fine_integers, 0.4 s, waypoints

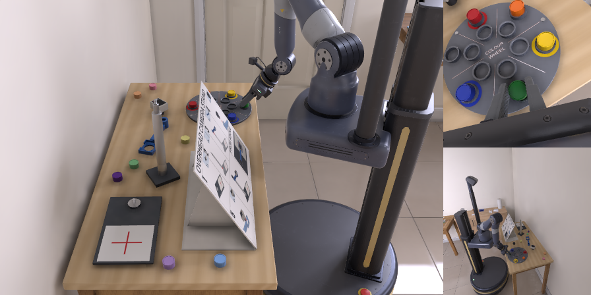R 385 -133 35, 61 3 -79, 5 -100 0, 28. Base. Camera -48 1255 898, 28 -75 -60, -94 -35 0
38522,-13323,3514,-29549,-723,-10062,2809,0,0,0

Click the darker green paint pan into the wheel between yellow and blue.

38591,-13257,3082,-29562,-769,-10031,0,-16,-5,0
